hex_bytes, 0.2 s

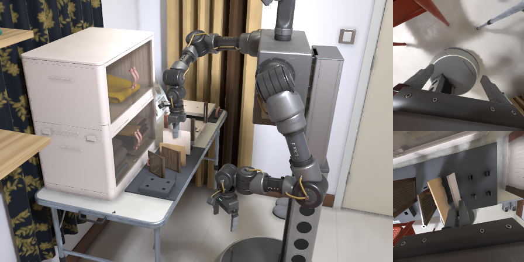R -84 862 1713, -1 100 0, 28 0 96, 4. L 127 1015 1267, 0 100 1, -52 -1 86, 110. Base. Camera 1006, 1 44 90, 100 -2 0

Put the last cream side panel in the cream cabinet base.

80B84E601800800800FFD800800800800800800000800800800
